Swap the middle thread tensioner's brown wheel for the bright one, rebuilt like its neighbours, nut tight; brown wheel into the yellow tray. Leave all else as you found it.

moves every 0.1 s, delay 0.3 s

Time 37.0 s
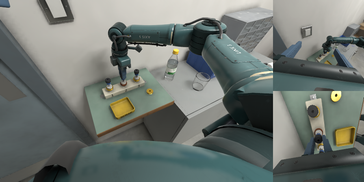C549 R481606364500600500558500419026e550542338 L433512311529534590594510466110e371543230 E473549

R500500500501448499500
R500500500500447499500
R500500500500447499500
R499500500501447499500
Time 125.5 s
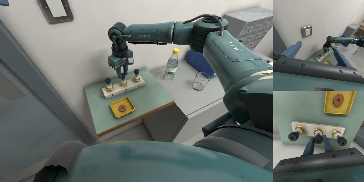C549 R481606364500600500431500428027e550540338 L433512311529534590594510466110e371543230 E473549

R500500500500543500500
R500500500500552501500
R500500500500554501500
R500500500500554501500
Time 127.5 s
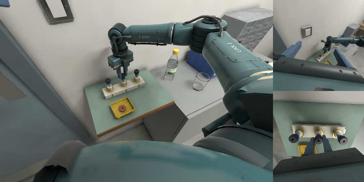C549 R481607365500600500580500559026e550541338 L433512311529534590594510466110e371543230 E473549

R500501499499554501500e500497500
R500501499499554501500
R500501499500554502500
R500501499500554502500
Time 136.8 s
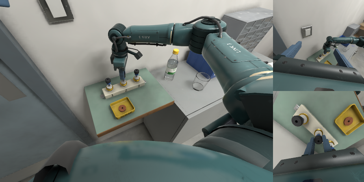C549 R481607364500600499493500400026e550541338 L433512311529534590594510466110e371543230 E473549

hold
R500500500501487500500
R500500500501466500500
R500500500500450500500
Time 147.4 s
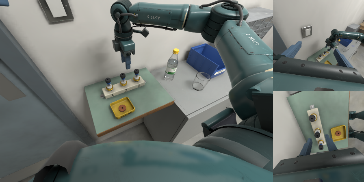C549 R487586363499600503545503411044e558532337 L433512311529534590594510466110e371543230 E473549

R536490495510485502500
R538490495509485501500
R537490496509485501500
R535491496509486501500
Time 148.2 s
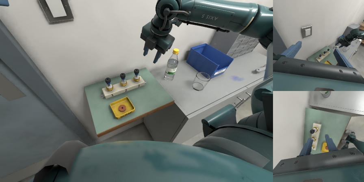C549 R515576360488595527577526443044e592532323 L433512311529534590594510466110e371543230 E473549

R500500500
hold
hold
hold
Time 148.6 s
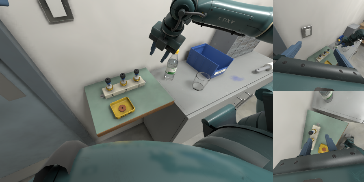C549 R520575359485594530581530450044e598533318 L433512311529534590594510466110e371543230 E473549

hold
hold
hold
hold
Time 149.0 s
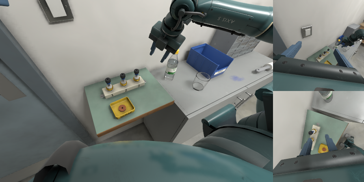C549 R520575359485594530581529450044e598533318 L433512311529534590594510466110e371543230 E473549

hold
hold
hold
hold
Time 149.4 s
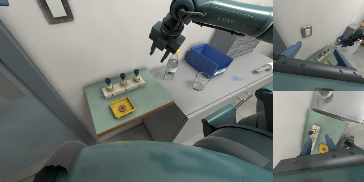C549 R520575359485594530581529450044e598533318 L433512311529534590594510466110e371543230 E473549

done
